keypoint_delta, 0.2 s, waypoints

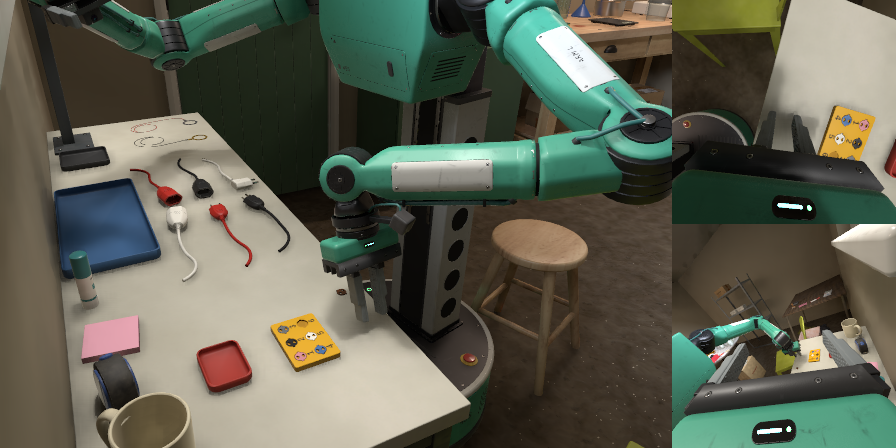R -355 99 892, 74 7 -67, -65 31 -69, 110. L 56 499 646, 18 95 -26, -84 0 -55, 24. Camera 527, 0 48 88, 100 -1 0

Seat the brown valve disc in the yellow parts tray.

R500500501500499499500499499 L497492505
